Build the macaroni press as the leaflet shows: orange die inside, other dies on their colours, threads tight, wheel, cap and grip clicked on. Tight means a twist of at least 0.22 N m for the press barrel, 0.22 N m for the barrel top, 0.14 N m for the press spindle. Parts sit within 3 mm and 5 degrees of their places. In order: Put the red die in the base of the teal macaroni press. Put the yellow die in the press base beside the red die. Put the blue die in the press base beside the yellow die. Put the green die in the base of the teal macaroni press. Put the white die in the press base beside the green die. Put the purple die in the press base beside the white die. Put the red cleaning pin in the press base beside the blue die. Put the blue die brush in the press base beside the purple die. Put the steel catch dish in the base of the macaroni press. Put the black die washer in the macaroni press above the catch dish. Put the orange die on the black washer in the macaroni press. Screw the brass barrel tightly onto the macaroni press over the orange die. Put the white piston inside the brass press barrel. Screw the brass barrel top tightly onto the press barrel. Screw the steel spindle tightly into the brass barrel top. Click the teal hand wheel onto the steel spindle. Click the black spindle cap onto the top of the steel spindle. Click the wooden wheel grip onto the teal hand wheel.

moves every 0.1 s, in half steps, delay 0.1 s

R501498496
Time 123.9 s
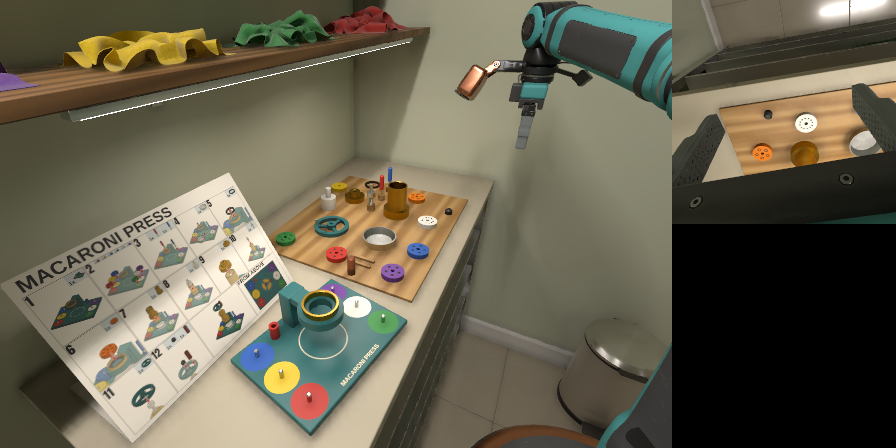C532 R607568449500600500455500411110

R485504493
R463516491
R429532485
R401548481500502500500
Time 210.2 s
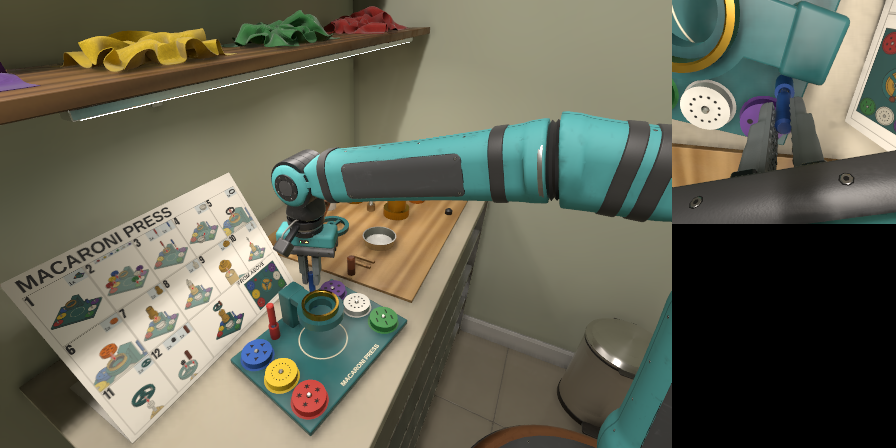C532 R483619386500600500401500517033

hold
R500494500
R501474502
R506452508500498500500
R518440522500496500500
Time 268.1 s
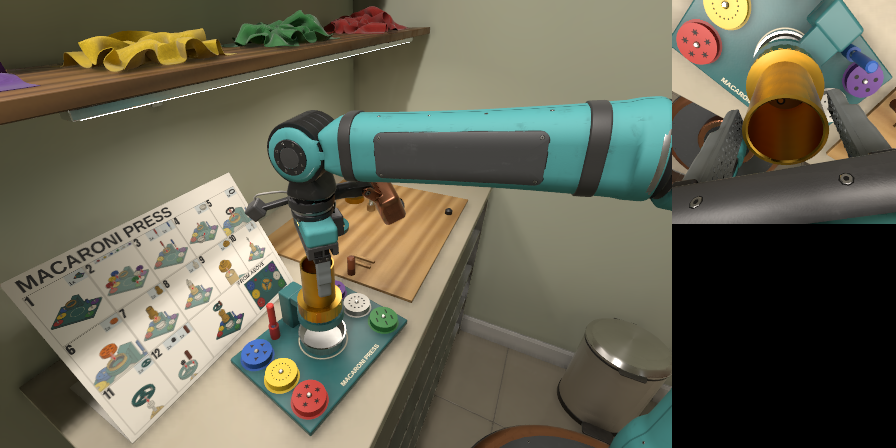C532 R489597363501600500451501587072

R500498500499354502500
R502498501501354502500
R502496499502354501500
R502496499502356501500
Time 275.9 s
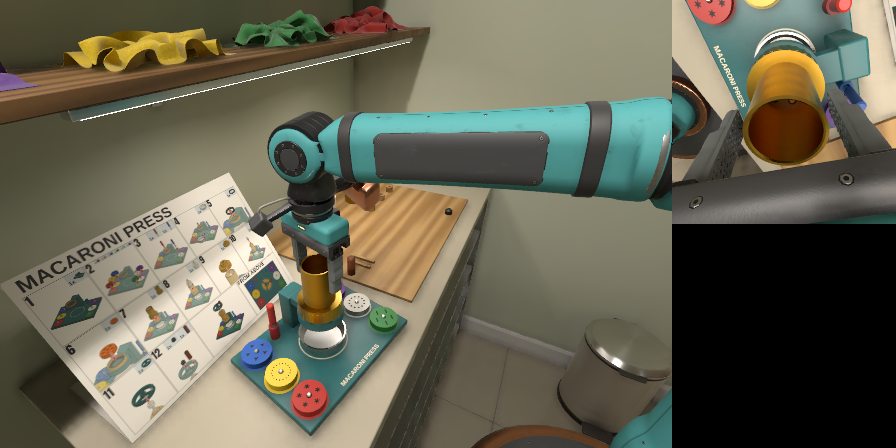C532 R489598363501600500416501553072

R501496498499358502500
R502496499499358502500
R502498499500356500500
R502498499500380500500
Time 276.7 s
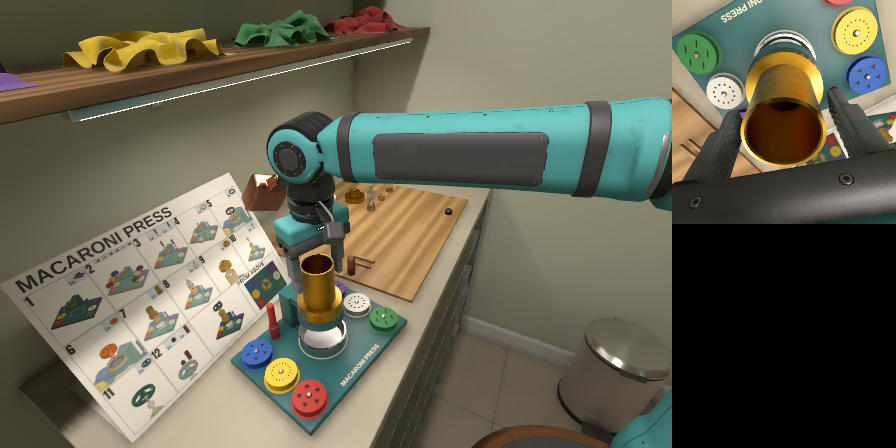C532 R489598363501600500422500437072

R502498499500500500460
R501498498500502500460
R502498499500502500490
R502498499500522500490
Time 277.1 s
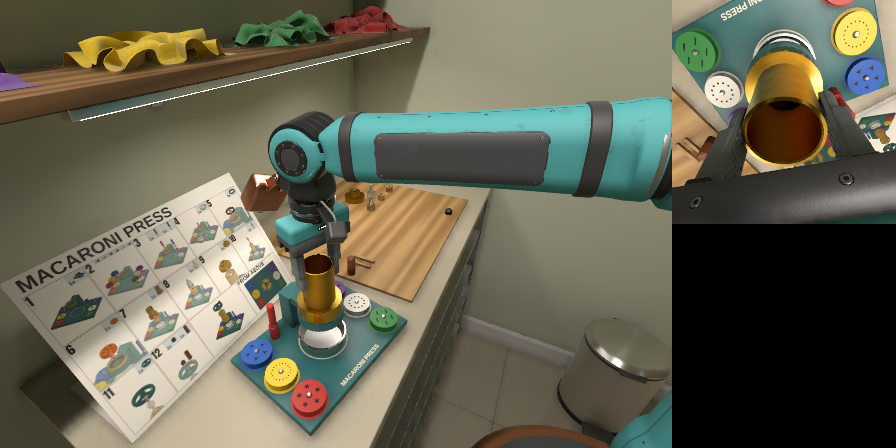C532 R489598363500600500422500437058

R502498499500556500490
R502498499500590500500
R502498499500610500500
R502498499500618500500
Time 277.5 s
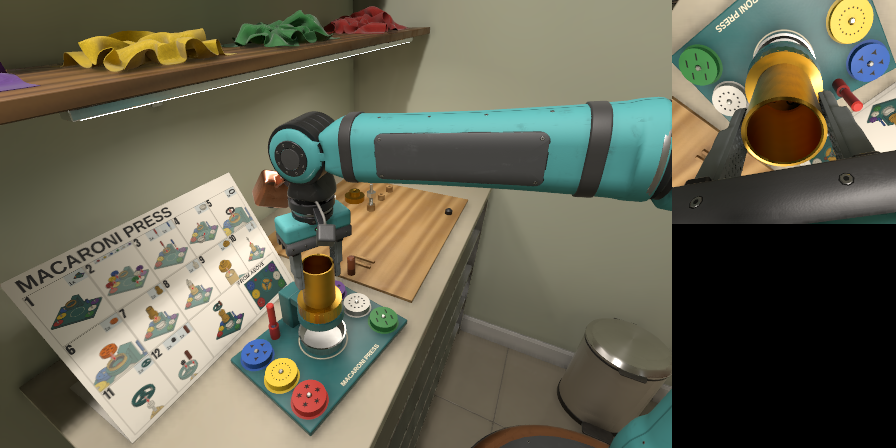C532 R489598363500600500406500465058

R502498499500620500500
R502498499500620500500
R502498499500620500500
R504498499500612500500
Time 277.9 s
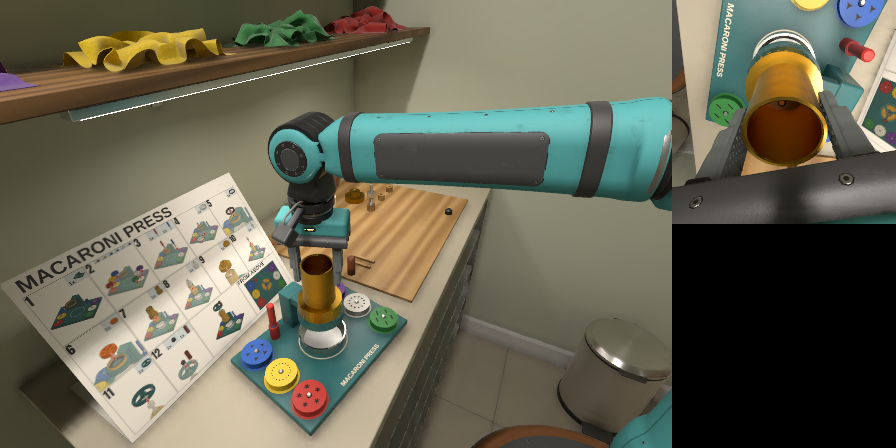C532 R489598363500600500405500531058

R504498499500598500500
R504498499500586500500
R504498499500580500500
R504498499500578500500
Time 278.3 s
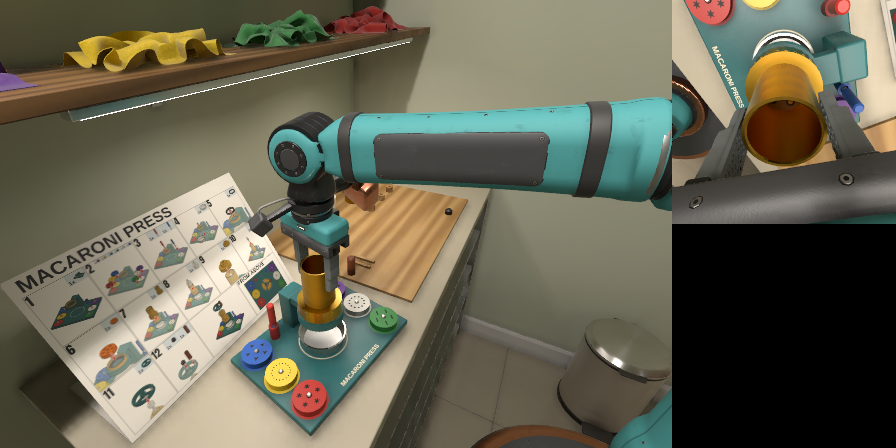C532 R489598363500600500435500576058

R504498499500576500500
R503498497500566500500
R503498497500544500500
hold
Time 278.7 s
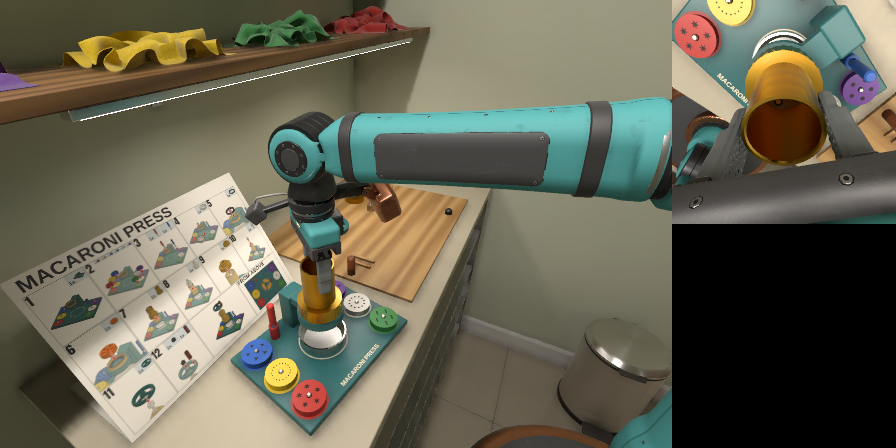C532 R489598363500600500468500595058

hold
hold
hold
R503498497500502500514
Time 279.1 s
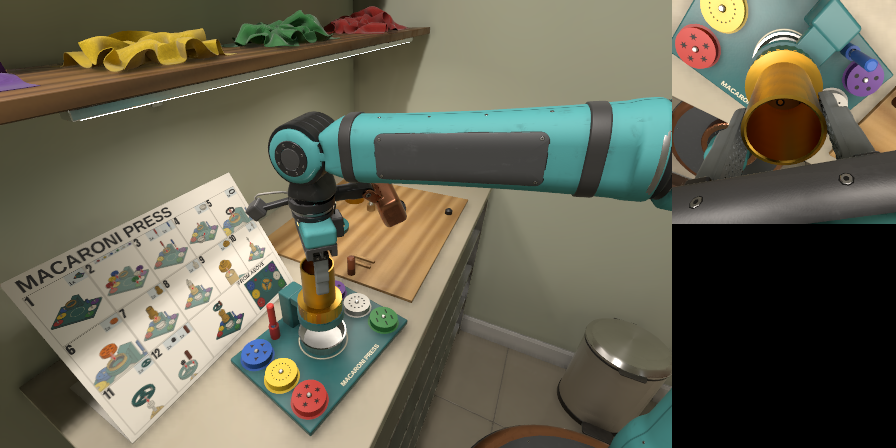C532 R489598363500600500473500596058

hold
hold
hold
R500494500
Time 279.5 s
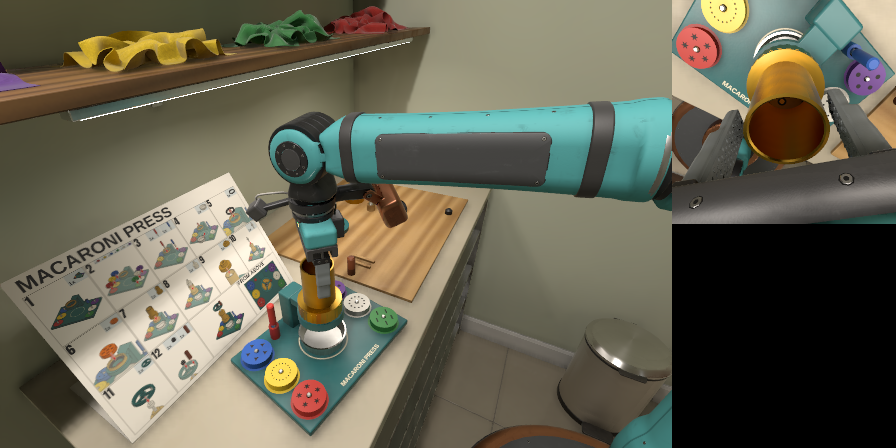C532 R489598363500600500474500597072

R502472501
R504446501
R512432502
R524432505500498500500
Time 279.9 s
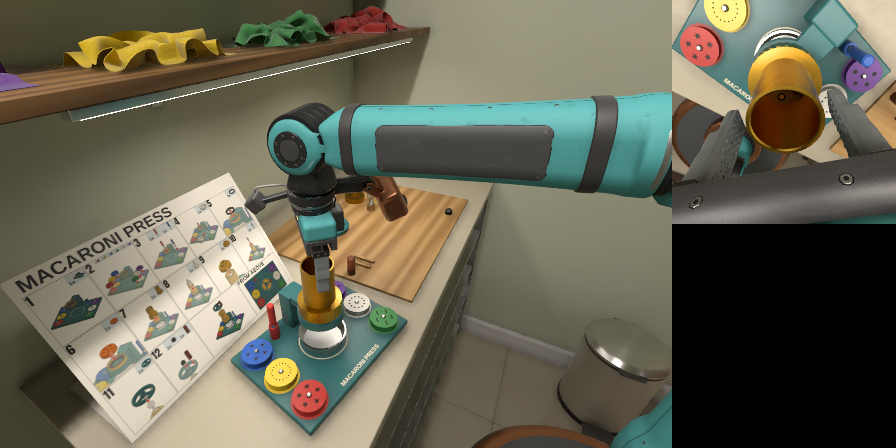C532 R489592363500600500474500597072

R556452517500494500500
R584474534500492500500
R604496557500488500500
R606512576500486500500
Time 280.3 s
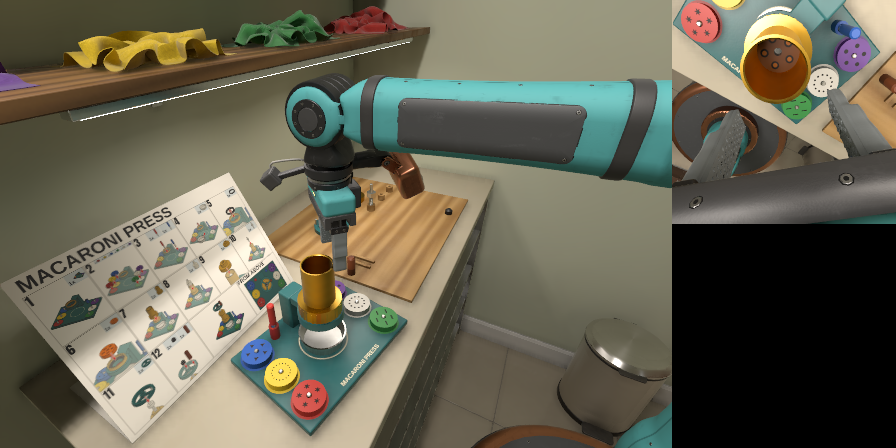C532 R500586367500600500470500596072

R596524598500486500500
R578530614501486498468
R557532628502488499500
R540534636502488499500
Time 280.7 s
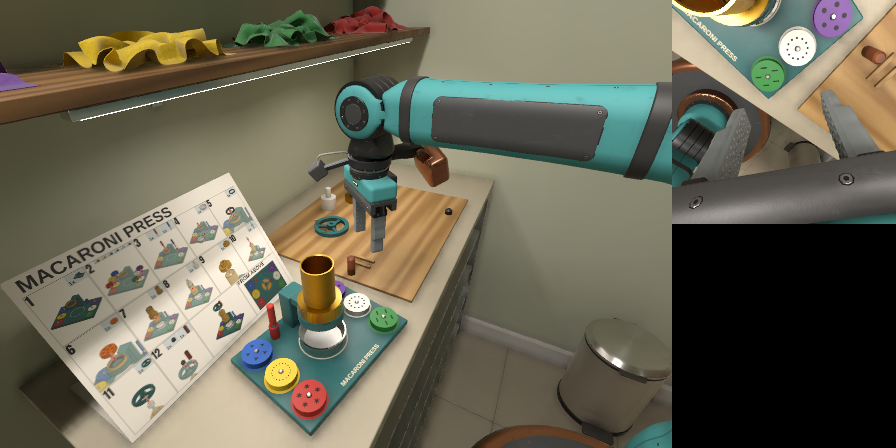C532 R513590384500600499463501593040

R524532641502488499500
R513532644502488499500
R500530644502490499500
R490528643502490501500
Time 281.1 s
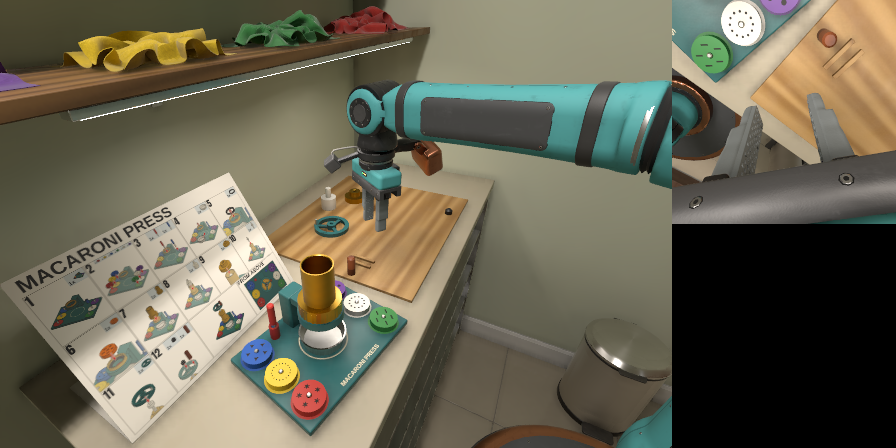C532 R516595407500600499457501590040

R482526643502492501500
R475526643502492501500
R471524644502492499500
R465524642502492499500
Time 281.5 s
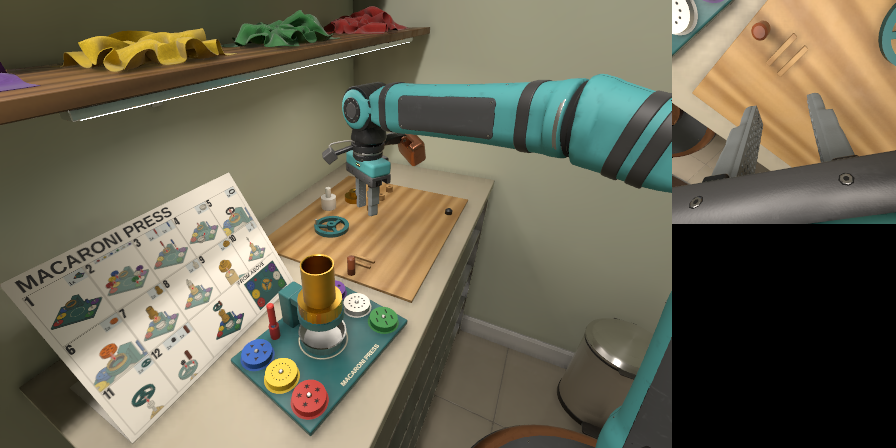C532 R513600430500600499452501588040

R461522641502492501500
R460520638502494501500
R456518637502494501500
R454518637502494501500
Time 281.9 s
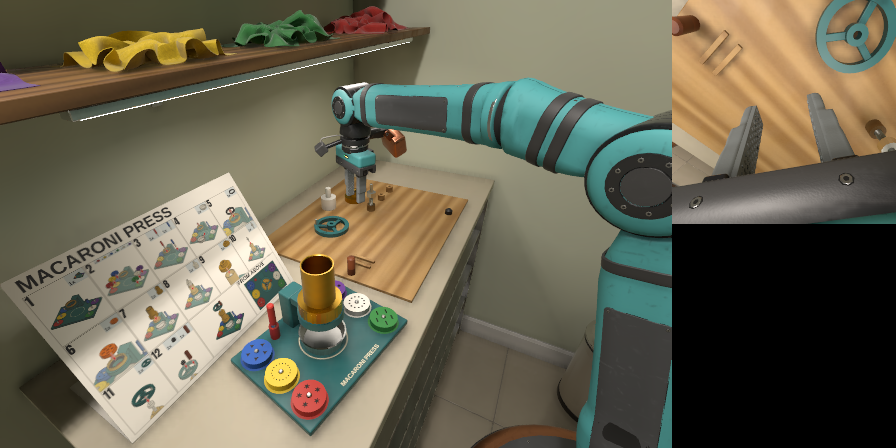C532 R507603453500600499449501586040

R451518635502494501500
R451520634502494501500
R447520632502494501500
R448522630500494500500
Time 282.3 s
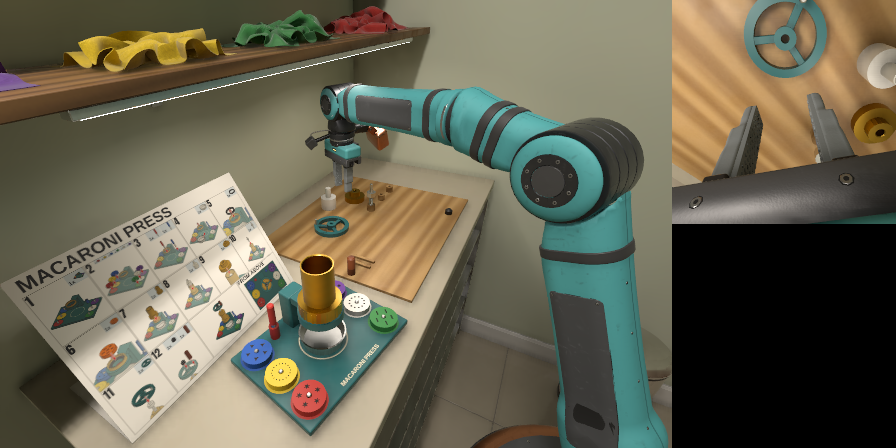C532 R499607475500600500446500584040

R447526626500494500500
R451530615
R461532588502496501500
R473530561
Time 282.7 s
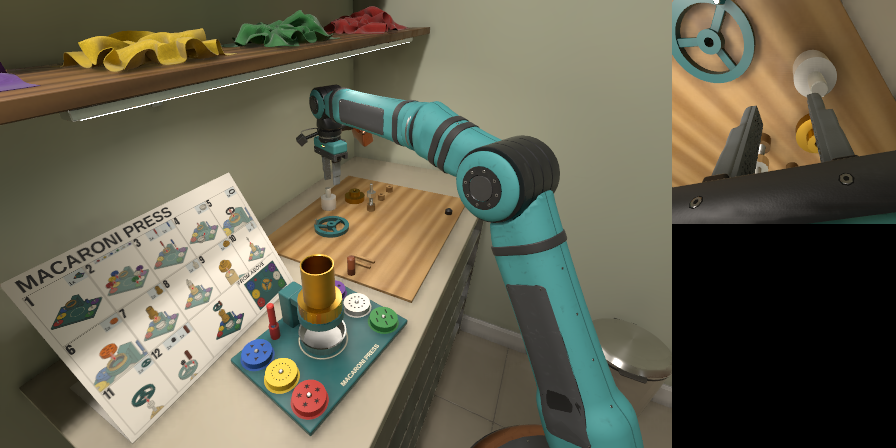C532 R490612495501600499443501582040

R486520531
hold
hold
hold
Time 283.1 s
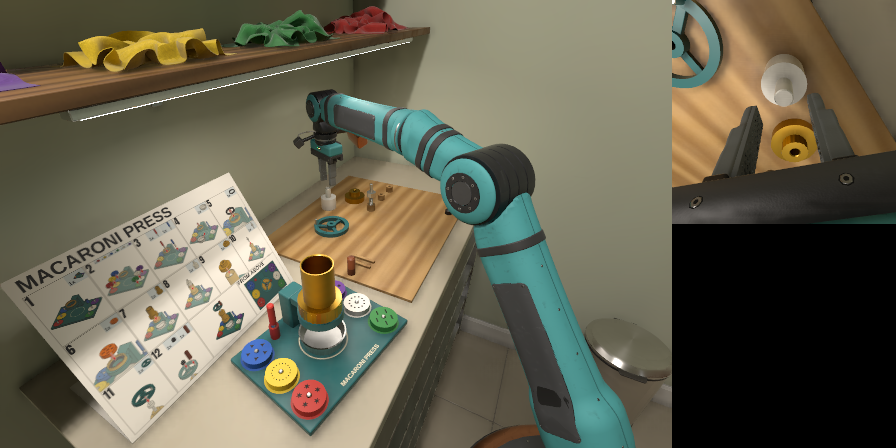C532 R489615499500600500443500582040

hold
hold
R499496496
hold
R499496496
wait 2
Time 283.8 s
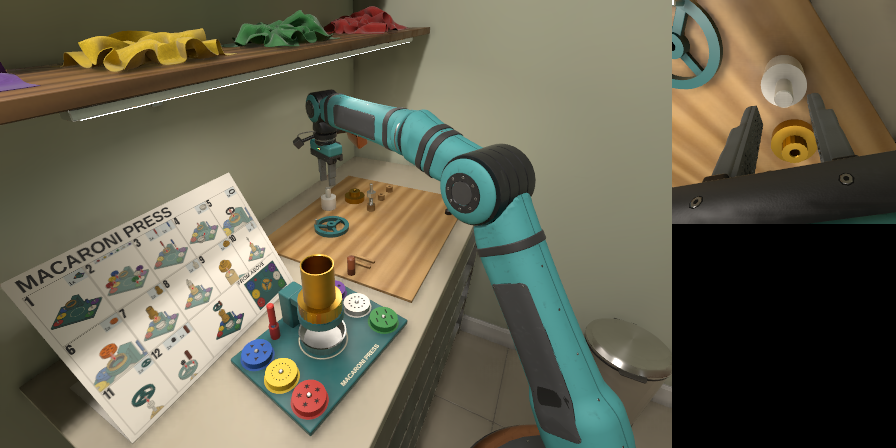C532 R488615499500600500443500582040

R501518496
R501536496
R501548496
R501542496
R501528498
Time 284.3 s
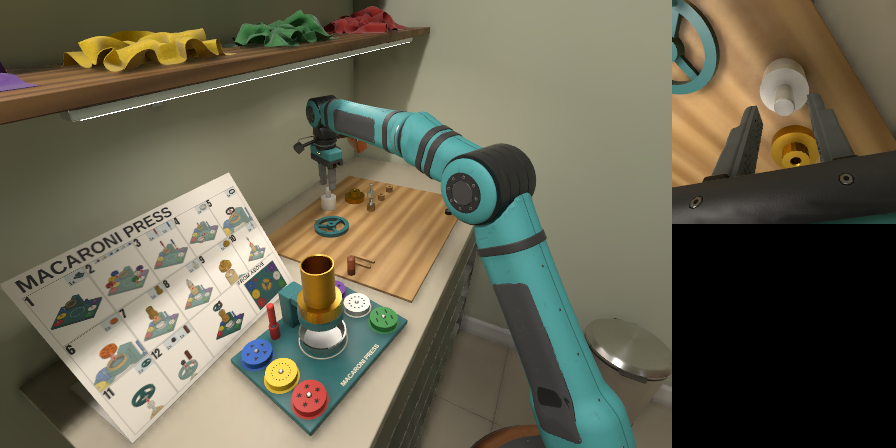C532 R488621499500600500443500582040

R501514498
hold
hold
hold
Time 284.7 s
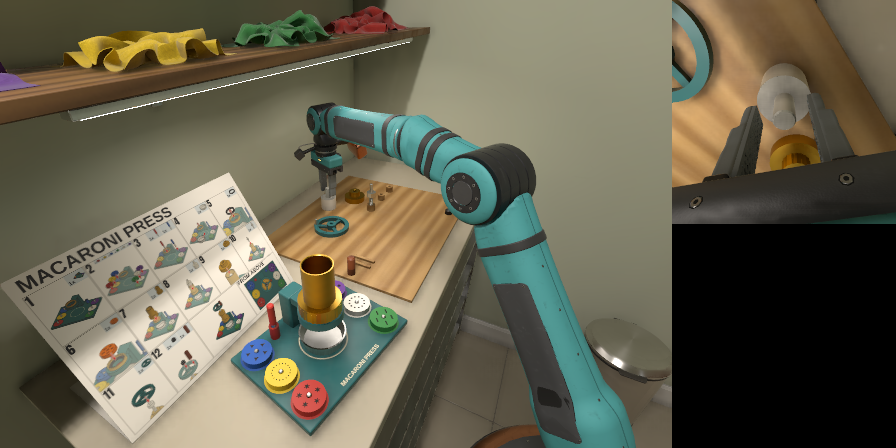C532 R488624499500600500443500582040

R501496496500500500460
hold
hold
hold
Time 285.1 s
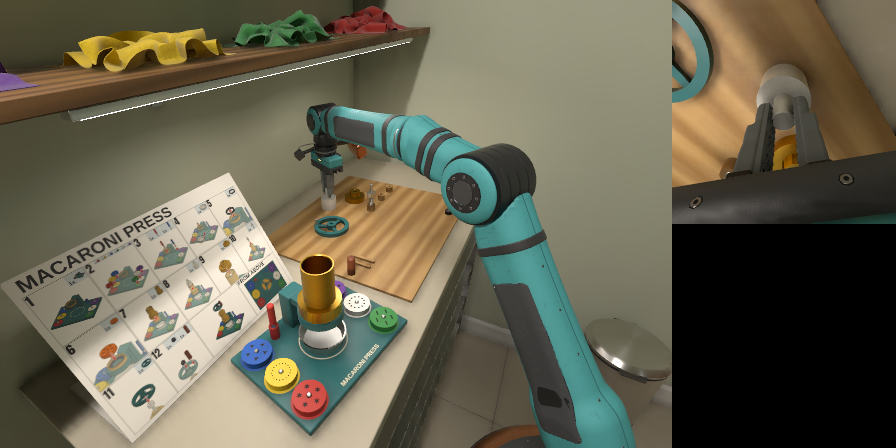C532 R488624499500600500443500582017

R501490498
R501478498
R501466498
R501462496
R501466496
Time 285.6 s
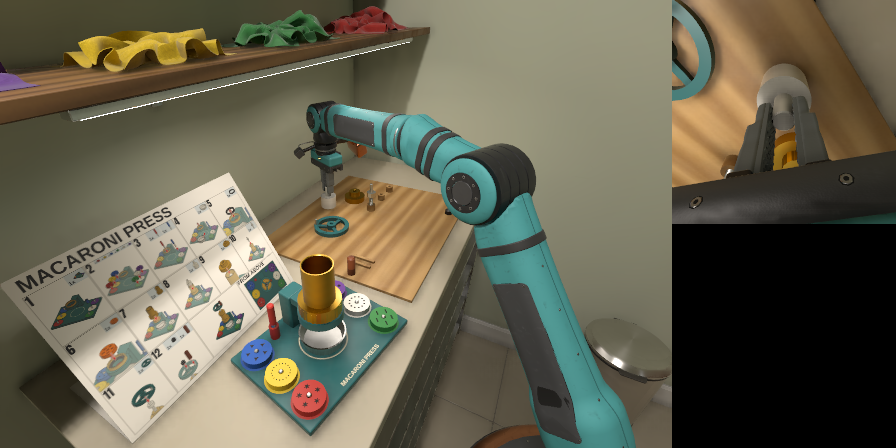C532 R488621499500600500443500582017

hold
hold
hold
R501496498
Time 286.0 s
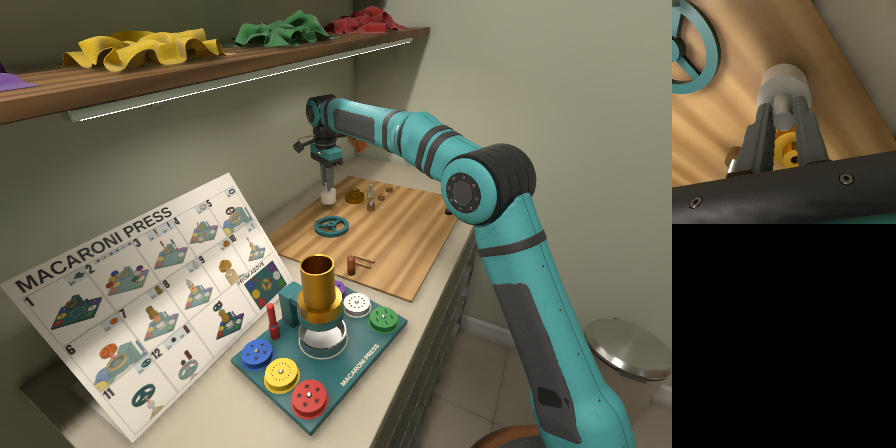C532 R488618499500600500443500582017

hold
R502494494
R511480476500498500500
R525466453500496500500
R543454419500494500500
R555450393502492501500
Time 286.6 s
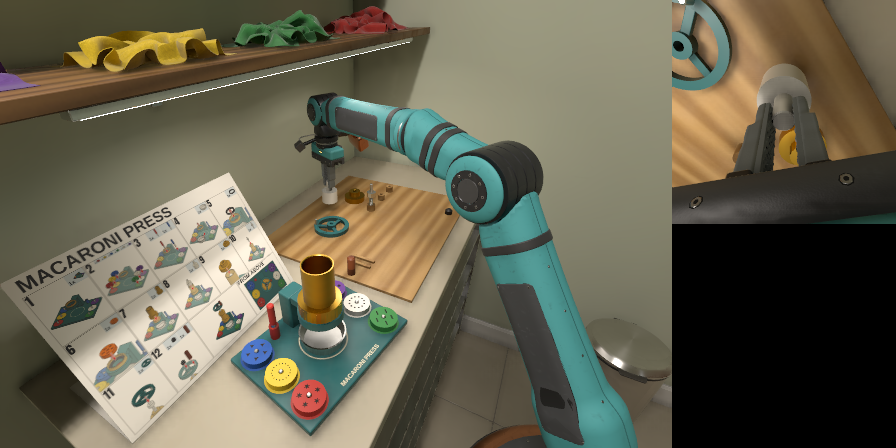C532 R491614493500600500442501581017

R562452377500490500500
R567456370500488500500
R565458367500488500500
R565462367500488500500
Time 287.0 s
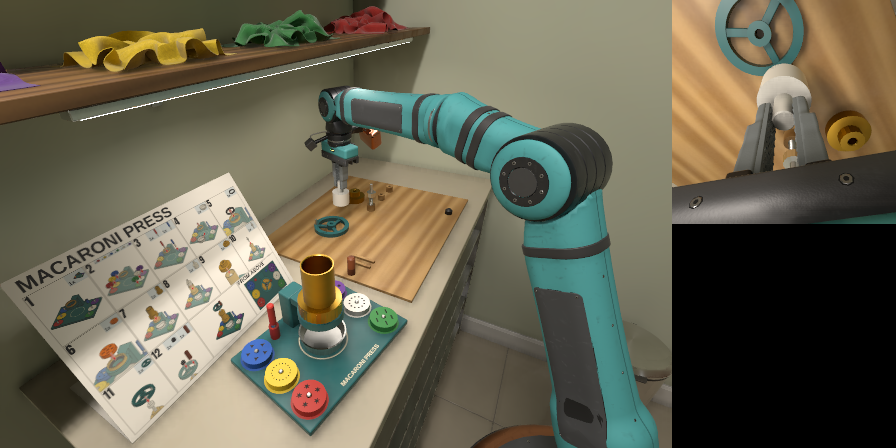C532 R501608473500600500437500577017

R564462365500488500500
R564462365500486500500
R560462364498486499500
R558462363498486499500
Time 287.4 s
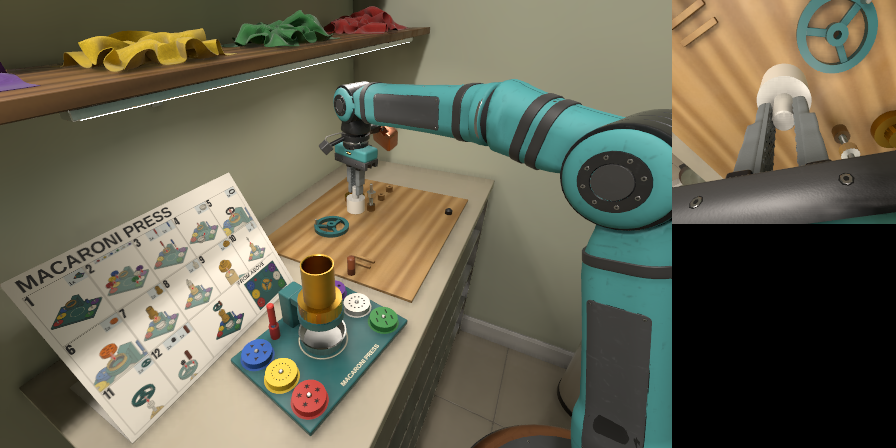C532 R510603454500600500432499573017

R554462362498486499500
R554462362500484500500
R551460361500484500500
R549460360500482500500
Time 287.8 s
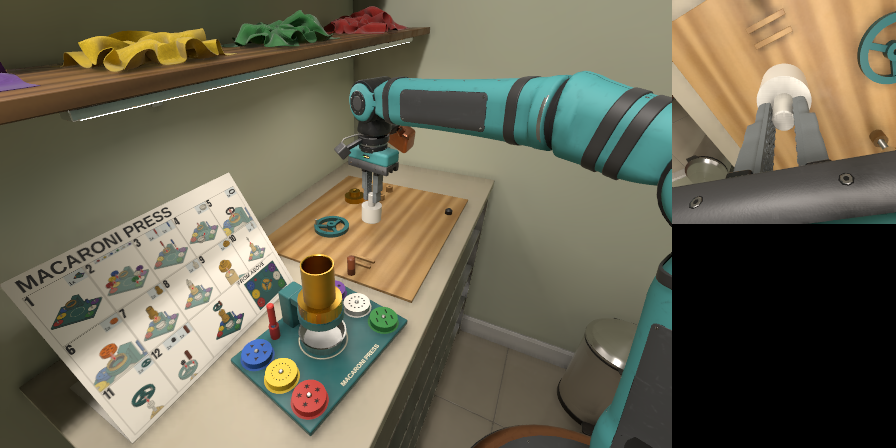C532 R520596430500600500425500567017

R543458358500482500500
R539456357500480500500
R533454355500480500500
R527454356498478499500
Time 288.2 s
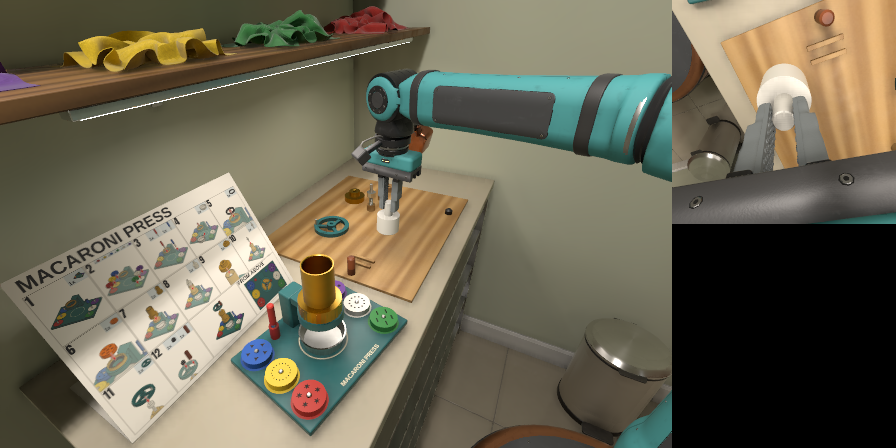C532 R527590407500600501419499558017

R516450357498476499500
R506448357498476499500
R490444361498472499500
R472440366498470499500
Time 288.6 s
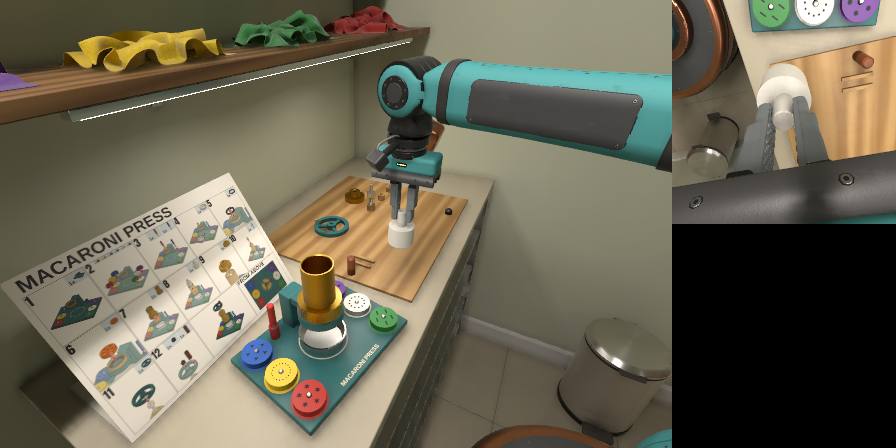C532 R528582384500600501412500547017

R447438379498468499500
R421436395498466501500
R397440419498466501500
R378444440499466502500
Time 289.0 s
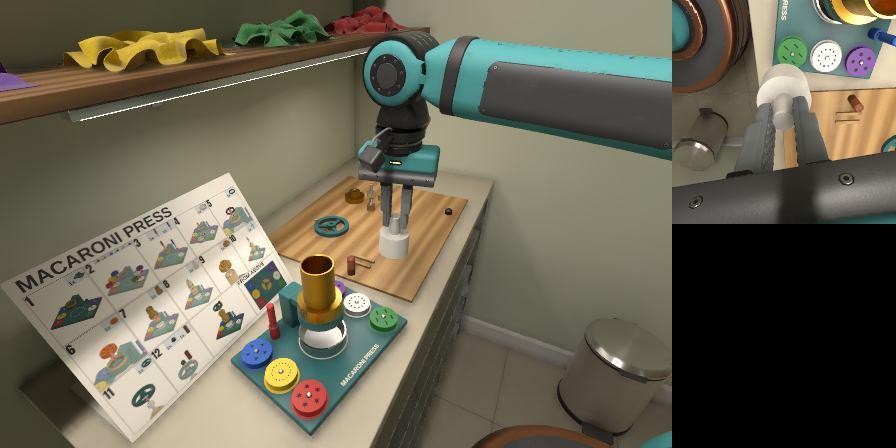C532 R518572366501600501404500529017

R366456466499468502500
R363468484499472502500
R379488499498478501500
R405510505498484501500
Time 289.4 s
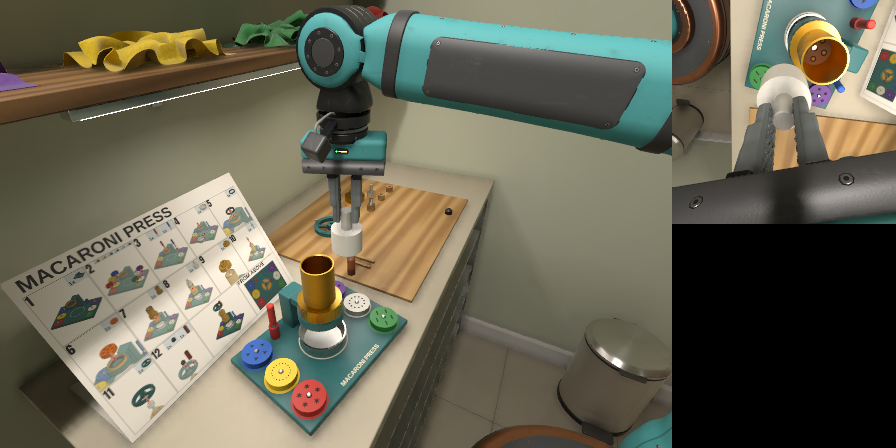C532 R496567362500600501401500513017

R442538505
R472558504
R491568502
R499568502
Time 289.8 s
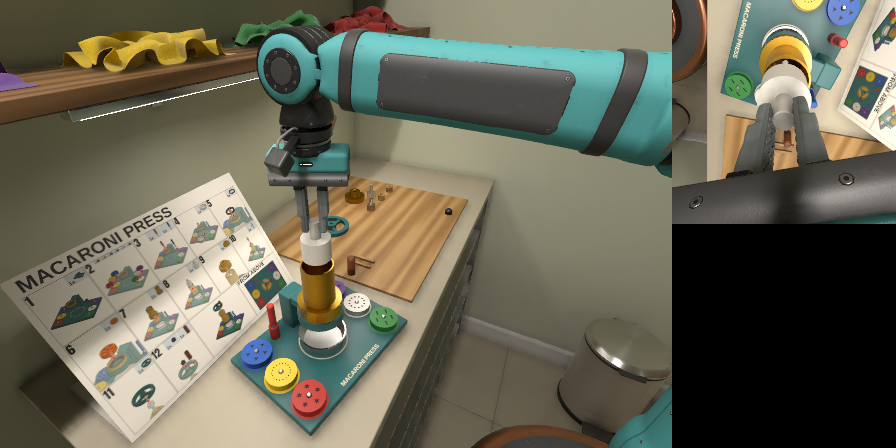C532 R489575363500600500400500509017

R500566500
R502566499
R502566499
R502564499
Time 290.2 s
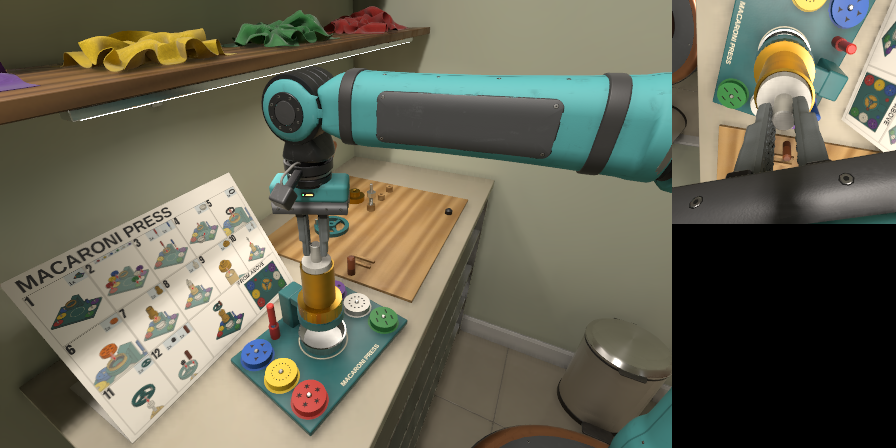C532 R489586363500600500400500509017

R502558499
R502550499
R501532498
hold
